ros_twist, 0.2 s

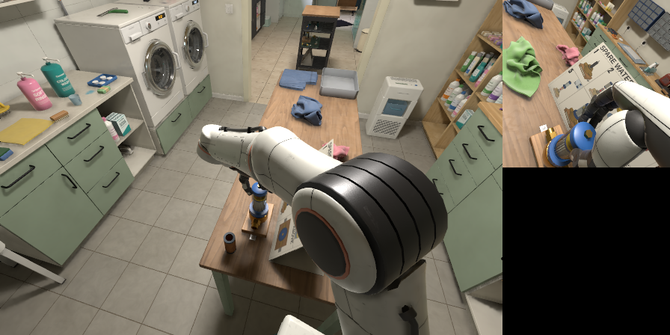R 475 413 199, 1 2 -100, 76 -65 0, 46, tips 22 33 176, 34 99 178, 9 101 178, -15 61 79, -31 59 72. Camera 13 198 817, 62 33 -71, 47 -88 0

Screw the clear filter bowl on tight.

twist: {linear: {x: 0.003, y: -0.001, z: -0.001}, angular: {x: -0.01, y: 0.01, z: -1.96}}
gripper: {position: 0.031}
thumb: {thumb_x: 0.000, thumb_y: 0.000, thumb_z: 0.000}
index: {index_x: 0.000, index_y: 0.000, index_z: 0.000}
middle: {middle_x: 0.000, middle_y: 0.000, middle_z: 0.000}
ring: {ring_x: 0.000, ring_y: 0.000, ring_z: 0.000}
little: {little_x: 0.000, little_y: 0.000, little_z: 0.000}
